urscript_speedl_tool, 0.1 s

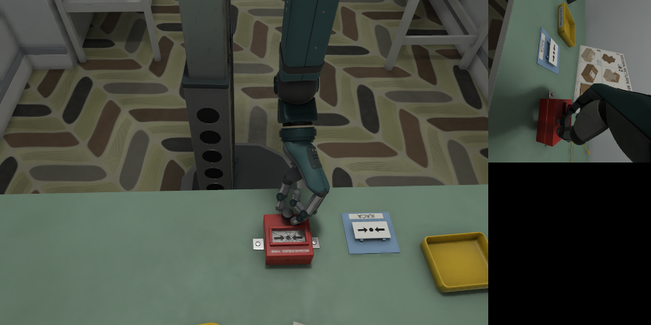R 88 635 359, -43 82 -37, 66 0 -75, 12, tips 15 28 124, 15 65 126, 6 44 74. Base. Camera 701, 0 80 60, 100 -1 0

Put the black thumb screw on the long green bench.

speedl(in_tool([0.000, 0.000, 0.000, 0.00, 0.00, 0.00]), a=5)
rq_move(239)
set_thumb([-0.005, 0.023, 0.010])
set_index([0.000, -0.039, 0.002])
set_middle([0.000, 0.000, 0.000])
set_base([0.000, 0.000, 0.00])
